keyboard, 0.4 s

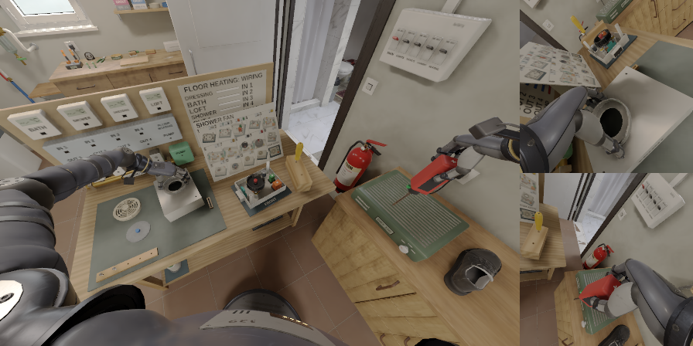R 453 329 282, 0 100 0, 28 0 96, 35, tips 27 22 124, 20 73 126, 3 71 125, -13 63 121, -28 67 109. L -388 634 464, 1 100 0, -95 1 -32, 96, tips 15 12 123, 21 -100 125, 4 -107 124, -12 -97 122, -27 -85 110. Base. Head 8 50. Camera 718, 0 77 64, 100 0 0

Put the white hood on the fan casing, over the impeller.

R> x15 L> x16 thumb 1 -44 4 index -1 25 2 middle 0 8 1 ring 0 -3 0 little 0 -12 -4
